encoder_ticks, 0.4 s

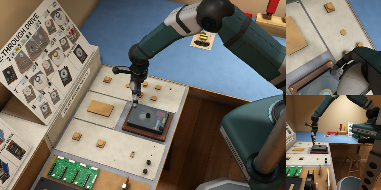R joints -42 55 90 36 62, 431 387 85, -57 21 -80, 75 -27 -60, 49, tips 15 3 124, 15 91 125, 6 44 74. Torso joints 740. Base. Camera -340 606 1145, 59 -19 -79, -31 -95 0
1567,2669,3068,2453,2755,49,15,3,124,15,91,125,6,44,74,740,0,0,2048

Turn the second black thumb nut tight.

1549,2652,3107,2431,3390,34,15,3,124,15,82,125,6,44,74,740,0,0,2048
